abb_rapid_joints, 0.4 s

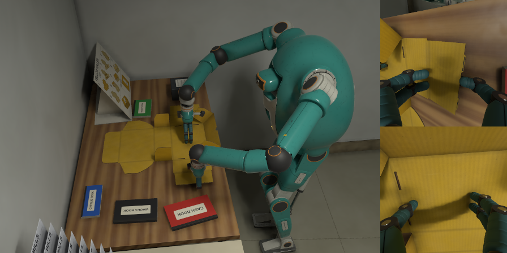R joints 70 29 -68 75 69 -82 -31, 494 -69 18, 1 1 -100, 1 100 1, 100, tips 0 -60 146, 12 58 147, -12 58 147. L joints 55 60 -59 85 97 -64 -63, 475 240 33, -1 -41 -91, -1 91 -41, 52, tips 0 36 131, 12 -32 130, -12 -32 131. Torso joints 482. Base. Camera 567 1420 1238, -5 -78 -62, -100 8 -3
T_ROB_R: MoveAbsJ [70.1,29.3,-68.0,75.3,68.6,-81.8,-31.2], vmax, fine, tool0;
T_ROB_R: g_MoveTo 100.2;
T_ROB_R: Set_thumb [0.0,-59.5,145.7];
T_ROB_R: Set_index [11.5,57.8,146.5];
T_ROB_R: Set_middle [-11.5,57.8,146.7];
T_ROB_L: MoveAbsJ [54.6,60.4,-58.8,84.9,96.6,-64.4,-62.9], vmax, fine, tool0;
T_ROB_L: g_MoveTo 51.6;
T_ROB_L: Set_thumb [0.0,36.3,131.5];
T_ROB_L: Set_index [11.5,-32.4,130.4];
T_ROB_L: Set_middle [-11.5,-32.3,131.0];
Set_torso [482.2];
Set_base [0.0,0.0,0.0];

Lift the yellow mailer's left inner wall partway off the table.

T_ROB_R: MoveAbsJ [69.1,29.0,-68.4,74.1,68.1,-80.1,-32.5], vmax, fine, tool0;
T_ROB_R: g_MoveTo 85.4;
T_ROB_R: Set_thumb [0.0,-52.8,146.7];
T_ROB_R: Set_index [11.5,52.7,148.3];
T_ROB_R: Set_middle [-11.5,58.7,147.4];
T_ROB_L: MoveAbsJ [47.6,60.4,-48.4,78.2,114.4,-66.1,-80.6], vmax, fine, tool0;
T_ROB_L: g_MoveTo 34.3;
T_ROB_L: Set_thumb [0.0,29.3,131.7];
T_ROB_L: Set_index [11.5,-32.9,130.6];
T_ROB_L: Set_middle [-11.5,-32.9,130.5];
Set_torso [480.9];
Set_base [0.1,-0.1,0.0];
